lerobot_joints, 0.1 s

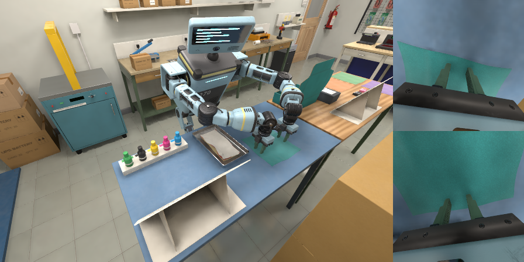R joints 106 1 -86 58 79 -88 -31, 579 14 15, -1 0 -100, 100 -4 -1, 36. L joints 108 34 -90 79 -96 84 -46, 587 212 15, 0 0 -100, 100 -3 0, 37. Torso joints 409. Base. Camera 1004 -675 740, -66 41 -63, 53 85 -1
{"right_j1.pos": 105.7, "right_j2.pos": 0.9, "right_j3.pos": -85.9, "right_j4.pos": 58.3, "right_j5.pos": 79.1, "right_j6.pos": -88.1, "right_j7.pos": -30.5, "right_grip.pos": 33, "left_j1.pos": 108.1, "left_j2.pos": 33.6, "left_j3.pos": -90.3, "left_j4.pos": 79.1, "left_j5.pos": -95.7, "left_j6.pos": 83.8, "left_j7.pos": -45.7, "left_grip.pos": 33, "t1.pos": 409.2, "forward.pos": 0.0, "left.pos": 0.0, "turn_left.pos": 0.0}

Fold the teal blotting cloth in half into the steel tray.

{"right_j1.pos": 105.4, "right_j2.pos": 0.7, "right_j3.pos": -86.0, "right_j4.pos": 58.0, "right_j5.pos": 78.9, "right_j6.pos": -87.8, "right_j7.pos": -30.7, "right_grip.pos": 33, "left_j1.pos": 107.8, "left_j2.pos": 33.5, "left_j3.pos": -90.4, "left_j4.pos": 78.9, "left_j5.pos": -95.9, "left_j6.pos": 83.4, "left_j7.pos": -45.9, "left_grip.pos": 33, "t1.pos": 409.2, "forward.pos": 0.0, "left.pos": 0.0, "turn_left.pos": 0.0}
